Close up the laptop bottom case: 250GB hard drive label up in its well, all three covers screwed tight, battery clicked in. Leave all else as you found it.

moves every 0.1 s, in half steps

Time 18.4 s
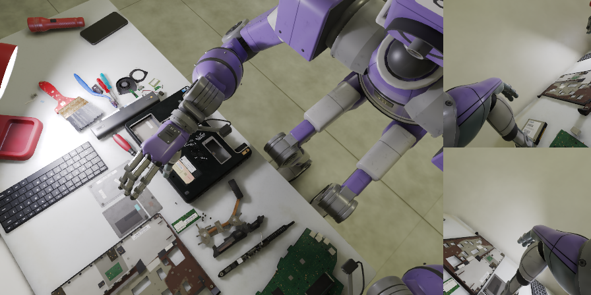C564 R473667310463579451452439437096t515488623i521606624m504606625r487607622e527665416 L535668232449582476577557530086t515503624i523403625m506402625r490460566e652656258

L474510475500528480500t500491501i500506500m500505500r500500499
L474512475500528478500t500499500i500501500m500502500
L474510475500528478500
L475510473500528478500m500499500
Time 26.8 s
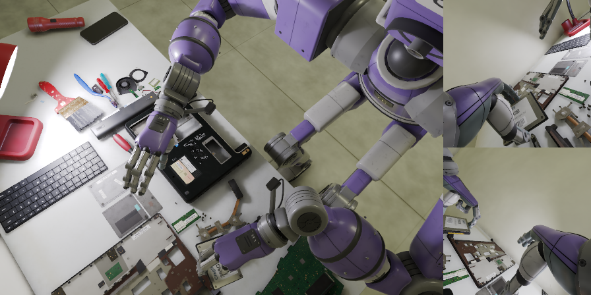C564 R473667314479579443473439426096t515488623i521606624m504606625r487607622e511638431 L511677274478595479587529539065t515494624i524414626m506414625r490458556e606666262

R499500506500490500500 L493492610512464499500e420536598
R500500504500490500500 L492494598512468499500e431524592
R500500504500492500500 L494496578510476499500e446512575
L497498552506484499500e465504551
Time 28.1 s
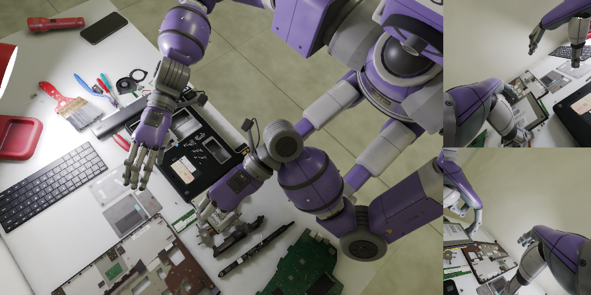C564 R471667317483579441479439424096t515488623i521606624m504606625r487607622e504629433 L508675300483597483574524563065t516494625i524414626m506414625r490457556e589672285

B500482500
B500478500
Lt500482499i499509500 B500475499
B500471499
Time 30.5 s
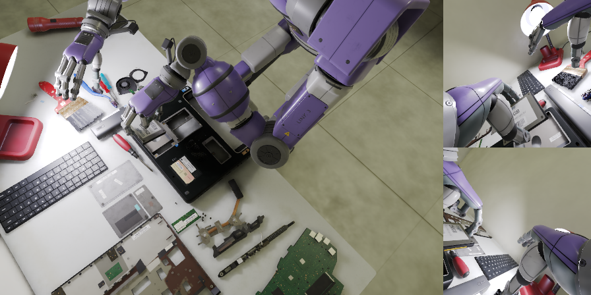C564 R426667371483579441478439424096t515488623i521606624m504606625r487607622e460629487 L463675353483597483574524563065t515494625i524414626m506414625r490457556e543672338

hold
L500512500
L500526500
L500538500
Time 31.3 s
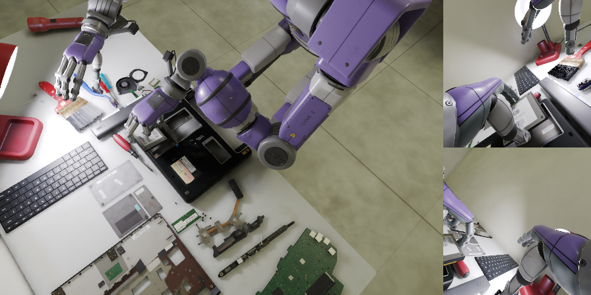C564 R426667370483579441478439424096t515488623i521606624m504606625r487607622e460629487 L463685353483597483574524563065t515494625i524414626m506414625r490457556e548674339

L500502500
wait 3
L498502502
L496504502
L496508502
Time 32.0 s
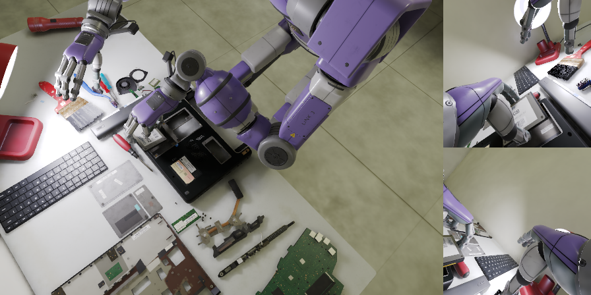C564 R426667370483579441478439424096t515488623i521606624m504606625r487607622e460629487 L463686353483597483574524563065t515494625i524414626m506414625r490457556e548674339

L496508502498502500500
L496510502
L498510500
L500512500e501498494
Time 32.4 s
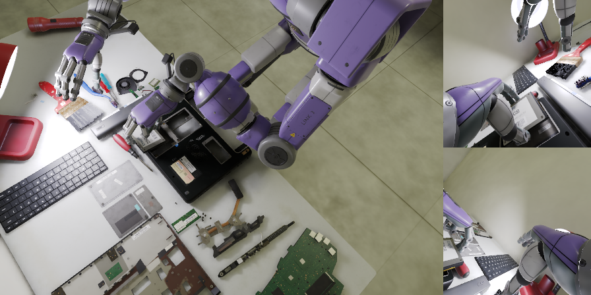C564 R426667370483579441478439424096t515488623i521606624m504606625r487607622e460629487 L462688353483597482575524562065t515494625i524414626m506414625r490457556e549674339

L500510500t499482499
L500510500
L500510500
L500510500
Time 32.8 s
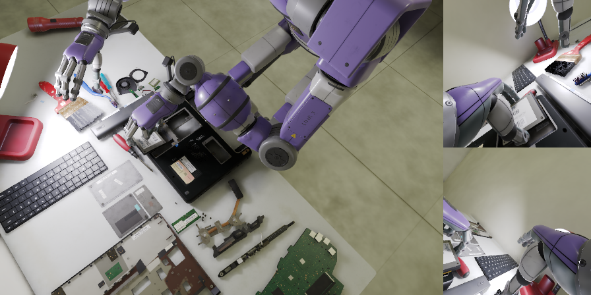C564 R426667370483579441478439424096t515488623i521606624m504606625r487607622e460629487 L462690353483597483575524562065t514494624i523414626m506414625r490457556e549674338

L500510500
L500500500
Lt502482499
hold
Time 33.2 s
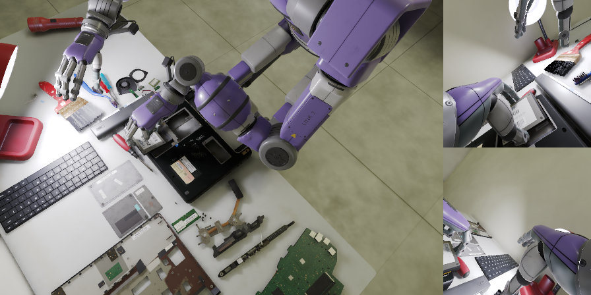C564 R426667370483579441478439424096t515488623i521606624m504606625r487607622e460629487 L462691353483597483575524562065t513494624i524414626m506414626r490457556e549674338

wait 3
Lt502489500i500505500m500506499
L500500502t500498500i500501500m500501500
Lt500501500i500499500m500499500
Lt500501500i500498500m500498500
L500500500t500502500i500498500m500498500
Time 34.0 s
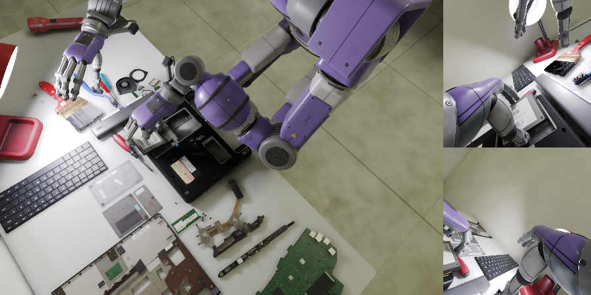C564 R426667370483579441478439424096t515488623i521606624m504606625r487607622e460629487 L462690353483597483575524562068t514495624i524413626m506412626r490457556e549674339

Lt500503500i500498500m500498500
Lt500505500i500496500m500495500r500501503
Lt501505500r500501505
L500500500t501505500i500497500r500501505
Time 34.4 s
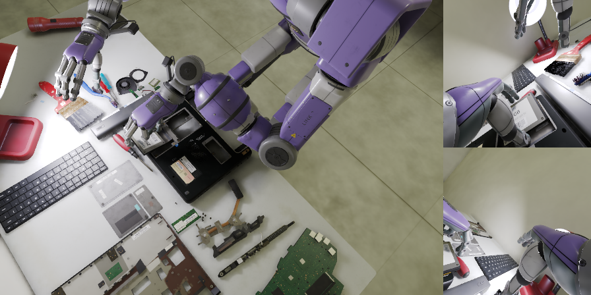C564 R426667370483579441478439424096t515488623i521606624m504606625r487607622e460629487 L462690353483597483575524562074t514498624i524409626m507408626r490458557e549674339

Lt502504500r500501506
Lr500501505
L500502500r500501504
L500500500502498496500
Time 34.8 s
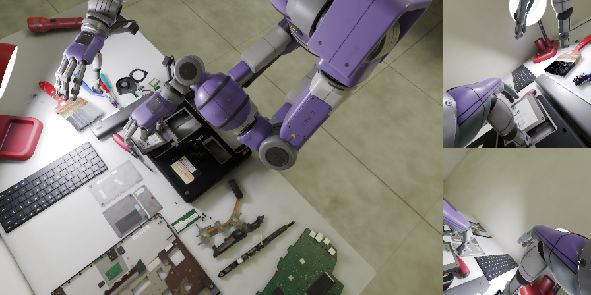C564 R426667370483579441478439424096t515488623i521606624m504606625r487607622e460629487 L462690353483597483575524562079t515501625i524407626m507407626r490459565e549674339

L498496498511498487500
L496492498520498480500
L496492498523498474500t500500499
L498494500521500476500t500498500
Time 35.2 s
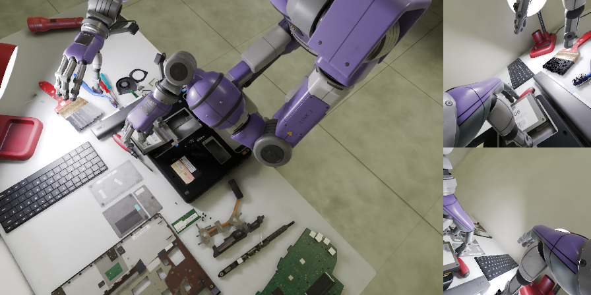C564 R426667370483579441478439424096t515488623i521606624m504606625r487607622e460629487 L462689353496600494576506565080t516502624i524407626m507407626r490460566e544673341

L506494505516500483500
L511498509509500491500
L513500513
L513502511500500498500
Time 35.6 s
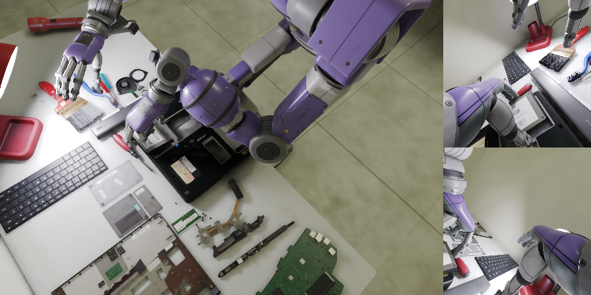C564 R427667370483579441478439424096t515488623i521606624m504606625r487607622e460629487 L463689355505600502576495565079t516500624i524407626m507407626r490460566e542672343

L513502511e506502497
L511502509
L509502507
L508502505
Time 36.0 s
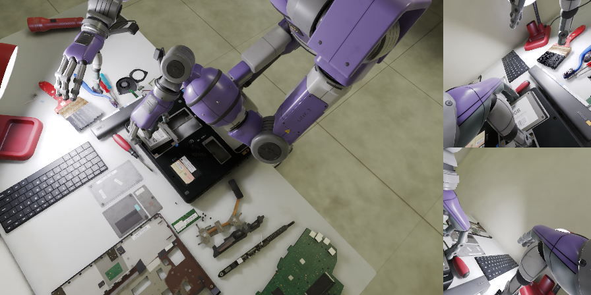C564 R426667370483579441478439424096t515488623i521606624m504606625r487607622e460629487 L466689357505600502576495565079t516500624i524407626m507407626r490460566e544673342

L504500502
L500498502
L498490500
L496478498498500502500
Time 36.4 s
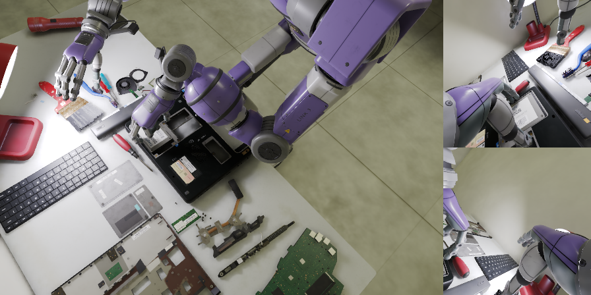C564 R426667370483579441478439424096t515488623i521606624m504606625r487607622e460629487 L467689358505600502576495565079t516500624i524407626m507407626r490460566e543673343

L496462496495500506500
L498458498493500507500
L498468500
L500484500
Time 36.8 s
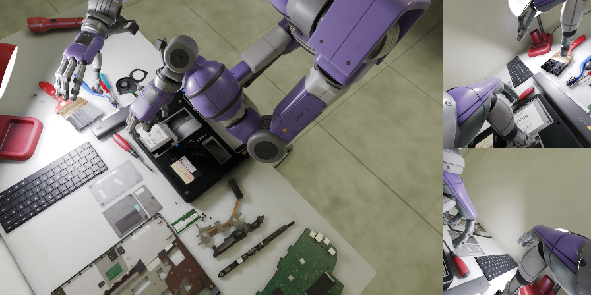C564 R426667370483579441478439424096t515488623i521606624m504606625r487607622e460629487 L466681357501600499576500565079t516500624i524407626m507407626r490460566e541672342

L500494500
L500498500
hold
hold
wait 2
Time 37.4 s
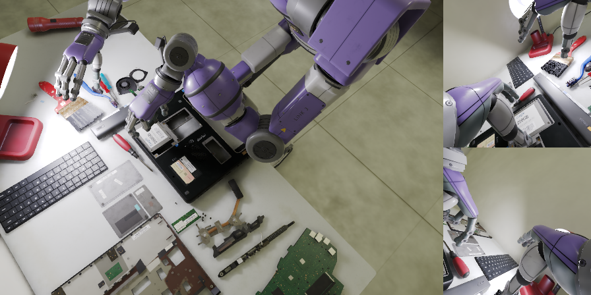C564 R426667370483579441478439424096t515488623i521606624m504606625r487607622e460629487 L466680357501600498576500565079t516500624i524407626m507407626r490460566e540671342

Lt499502500i498497500m499511498
Lt499506500i495492500m498529487
Lt499510499i493490498m499545466
Lt500509499i494492498m501535458
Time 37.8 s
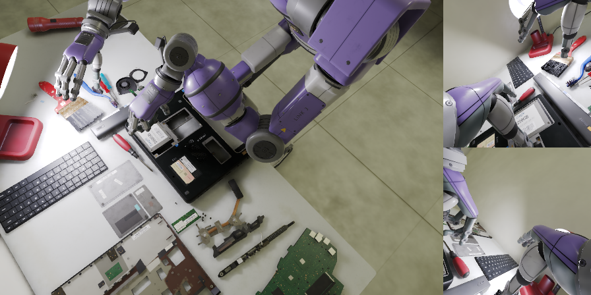C564 R426667370483579441478439424096t515488623i521606624m504606625r487607622e460629487 L466680357501600498576500565073t515507624i519398625m505438611r490460566e540671342

Lm501518468
Lm501505485
Lm500502493
Lt500501500m500500495
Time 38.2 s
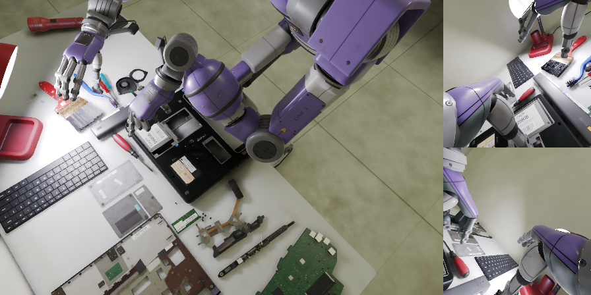C564 R426667370483579441478439424096t515488623i521606624m504606625r487607622e460629487 L466680357501600498576500565071t515512623i516395624m506457577r490460566e540671342

R500498498500502496500 L498500498500502500500t500491501i499504501
R502496496501504488500 L497500494502508500500t500486501i499510501
R505494494504506480500 L495500489502514500500i499511501
R507492493505510472500 L493502485502520500500t500491501i500513496
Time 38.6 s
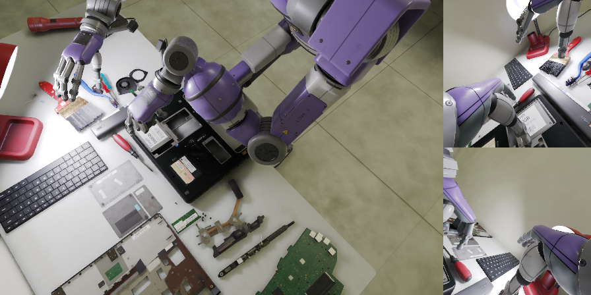C564 R427666370489582443469443424096t515488623i521606624m504606625r487607622e459629486 L465680356501600499580499559053t515499624i515406625m506456574r490460566e541671341

R507490491505512468500 L490502483502524500500i500510494
R507488489505514466500 L490502481502524500500i500506493
R507488489505514466500 L490500481502524500500t500501497
R507490489505512466500 L492502481504524500500t500497495e508488461
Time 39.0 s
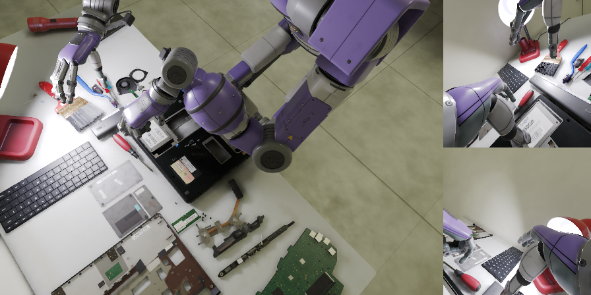C564 R429664368505584447449456426096t515488623i521606624m504606625r487607622e458631484 L463681352502600500590498544045t515496624i515415618m506456574r490460566e543670335

R507490489505512466500 L490502481504524500500t500498495e507482448
R507490489506512464500 L490502481502524500500t500496496i500502500e506476442
R507490491506514464500 L492500483502526498500t500492502i501509500m500501498r500500499e504472444
R507490491505514466500 L492502481504526498500t500500498i500500501m500501500r500500501e505472448
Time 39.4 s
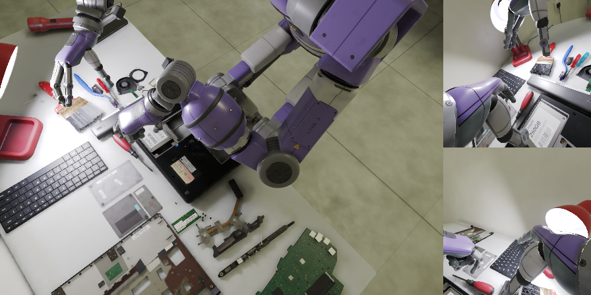C564 R432662365522583449433475430096t515488623i521606624m504606625r487607622e456633480 L461681348503600502596497526036t515489622i515420618m506456574r490460565e544666324

R507490491505512466500 L492502481504524500500t500501496i500497500e508480463
R507492491505512466500 L490502481504524500500m500500501r500500501e507486473
R507490489505514466500 L490502481502524500500e504486476
R505492490505514466500 L490500481502524500500
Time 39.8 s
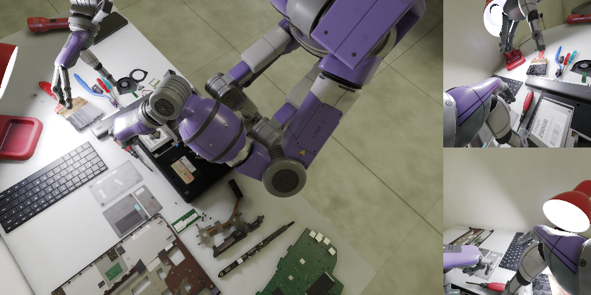C564 R434660363537578449423495437096t515488623i521606624m504606625r487607622e454636476 L459681344503600503600497509041t515492617i515415618m506457574r490460566e545662317

R505492490505512466500 L492500483504524500500
R507492491505512466500 L490502483504524500500
R509492489505512466500 L490502483502524500500
R507492491505512466500 L490502481502524498500
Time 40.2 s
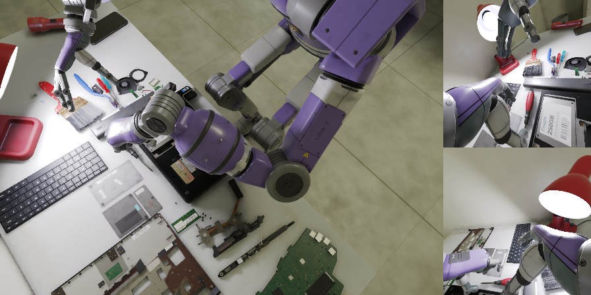C564 R436658361551568448419518444096t515488623i521606624m504606625r487607622e452638472 L457682341504600504599496491041t515492617i515415618m506457574r490460566e545659313

R507492491505514466500 L490502481502524498500
R507492491505514466500 L490502481504524500500
R509492491505512466500 L492500483504524500500
R509492491505512466500 L492500483502524500500
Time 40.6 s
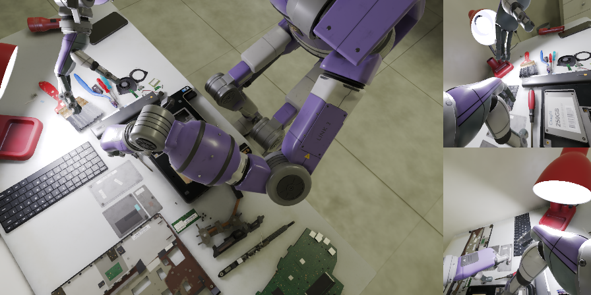C564 R438655359561556445421540453096t515488623i521606624m504606625r487607622e450640467 L455682337506600506596496473041t515492617i515415618m506457574r490460566e544656310

R509494491506514464500 L490502483502524500500
R509494491506514464500 L490502481502524500500
R509494491505512466500 L490502483502524498500
R509492491505512466500 L490500483502524500500
